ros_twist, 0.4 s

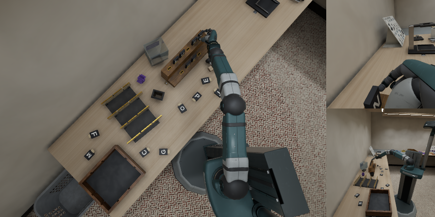R -75 -838 145, 41 -64 -65, -84 -55 0, 30, tips 15 16 124, 15 77 125, 7 45 63. Base. Camera 316 -235 1221, -4 -18 -98, -97 23 0

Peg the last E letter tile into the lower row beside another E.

twist: {linear: {x: -0.016, y: 0.095, z: 0.043}, angular: {x: 0.03, y: 0.01, z: -0.03}}
gripper: {position: 0.039}
thumb: {thumb_x: 0.000, thumb_y: -0.014, thumb_z: 0.000}
index: {index_x: 0.000, index_y: 0.016, index_z: 0.000}
middle: {middle_x: 0.000, middle_y: -0.002, middle_z: 0.012}
cmd_vel: {linear: {x: 0.000, y: 0.000}, angular: {z: 0.000}}
